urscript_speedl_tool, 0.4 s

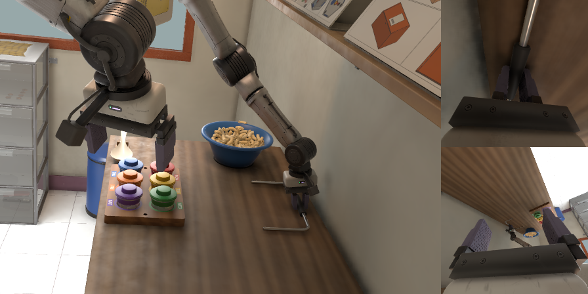R -87 302 677, 9 95 30, -95 0 31, 94. L 344 756 1427, 17 99 1, -98 17 -6, 22. Base. Camera 775, 5 39 92, 99 -13 0

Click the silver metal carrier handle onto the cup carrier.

speedl(in_tool([0.000, 0.000, 0.000, 0.00, 0.00, 0.00]), a=5) # right
rq_move(0) # right
speedl(in_tool([0.001, 0.003, -0.024, 0.02, 0.00, 0.00]), a=5) # left
rq_move(255) # left
set_base([0.000, 0.000, 0.000])
